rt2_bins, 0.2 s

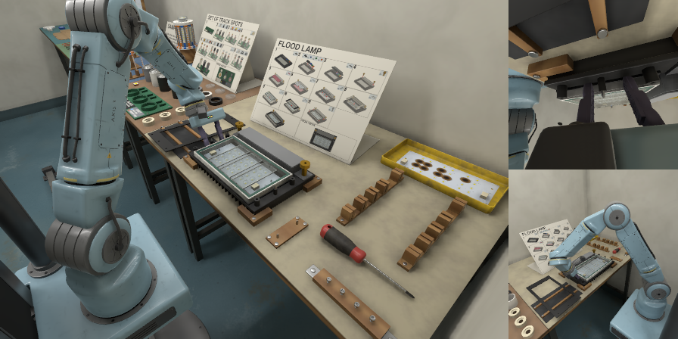R 436 187 48, -3 -50 -86, 100 -5 0, 40. Base. Camera 99 -479 499, 48 63 -61, 78 -63 -3

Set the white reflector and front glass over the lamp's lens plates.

0 128 130 127 128 128 128 112 128 128 128
